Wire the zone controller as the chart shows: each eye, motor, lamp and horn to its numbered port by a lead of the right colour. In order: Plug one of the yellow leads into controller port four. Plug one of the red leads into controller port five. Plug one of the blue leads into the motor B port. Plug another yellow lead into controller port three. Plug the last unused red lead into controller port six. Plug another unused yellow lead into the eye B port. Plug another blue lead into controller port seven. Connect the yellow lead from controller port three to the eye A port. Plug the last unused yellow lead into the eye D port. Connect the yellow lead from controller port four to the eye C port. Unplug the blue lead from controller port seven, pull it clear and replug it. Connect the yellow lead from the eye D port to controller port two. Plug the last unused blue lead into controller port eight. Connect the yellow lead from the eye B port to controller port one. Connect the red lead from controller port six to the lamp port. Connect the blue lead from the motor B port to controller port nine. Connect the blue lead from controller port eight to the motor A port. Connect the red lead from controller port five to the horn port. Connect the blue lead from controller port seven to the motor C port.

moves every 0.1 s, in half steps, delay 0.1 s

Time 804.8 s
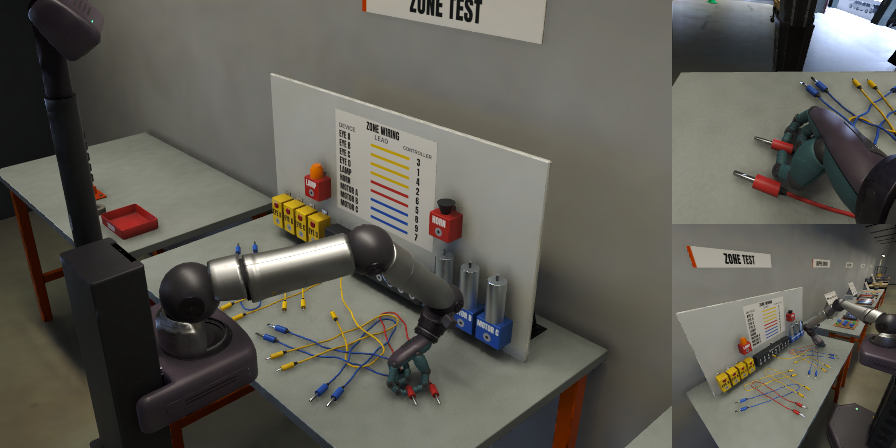C526 R538768571509588454402500482004t518532606i518557608m506545564r490542556l478541552e514665557

R480414544501466496500t500509496i503487493m500500499
R468412576502450494500l500500499
R459418600502438491500
R453430619504430493500
R452442623504426493500
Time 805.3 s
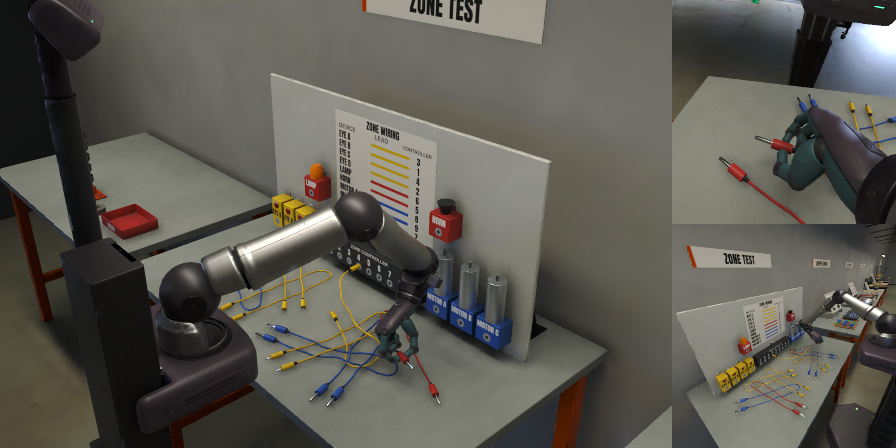C526 R533751587527588462414505449003t518532607i518557609m506545563r490543556l478542551e507649565

R451456625505424494500
R452468623505424494500
R453476622508424494500
R453484619508424494500
R456490619510424495500
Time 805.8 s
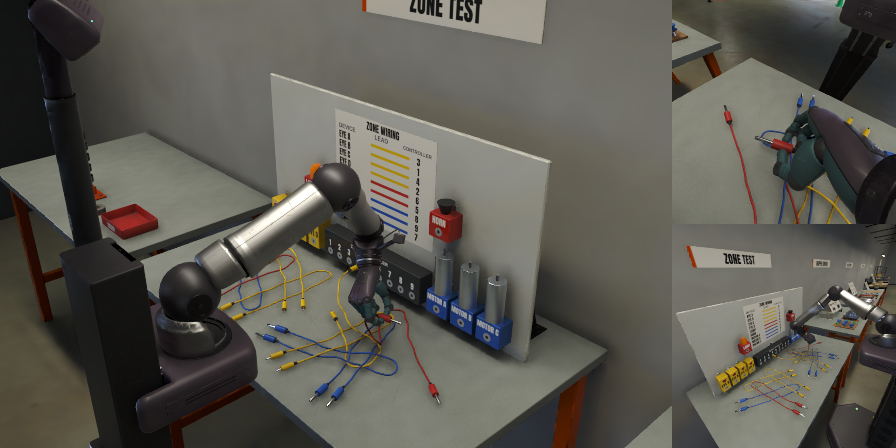C526 R524744614546588486453511412003t518533607i518557609m506545563r490543556l478541551e497642580

R456496619508424497500
R457500620510424498500
R457502620510422498500
R458506623511422499500t500509494i503485491
R458510626510424501500t501512493i504483490
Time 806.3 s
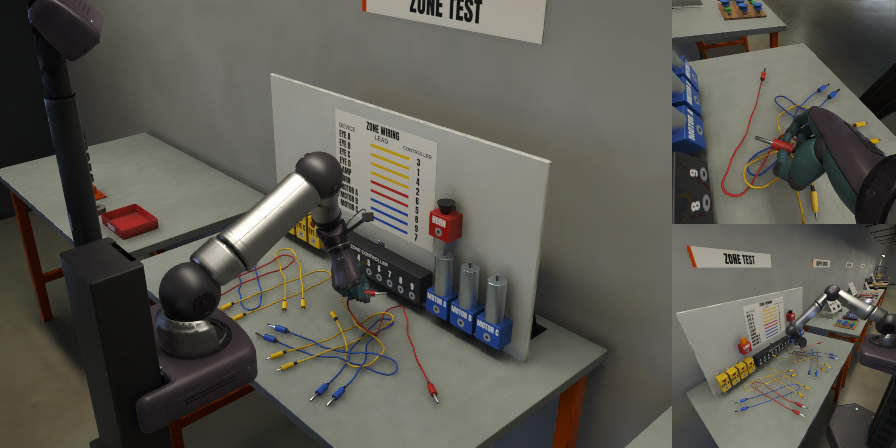C526 R515744641546587518507517402003t517533607i519557609m506545563r490543556l478541551e489641590

R458516629509426502500t501514492i504482488
R461522628509428502500t501516490i504480486
R467530618509434502500t502518489i505478484
R476540602509444502500t502520487i505477482
R490548577506460502500
